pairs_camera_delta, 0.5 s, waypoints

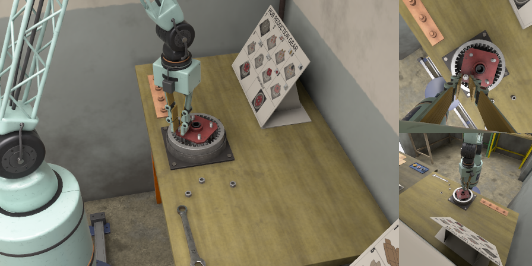R -64 -24 1629, 1 76 65, 88 30 -36, 22. Camera 1938, -1 -76 -65

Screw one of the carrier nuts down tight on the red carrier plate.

position x=+4 y=-1 z=+1 rotation rx=-0.4 ry=-26.0 rz=-22.3 grip=-1
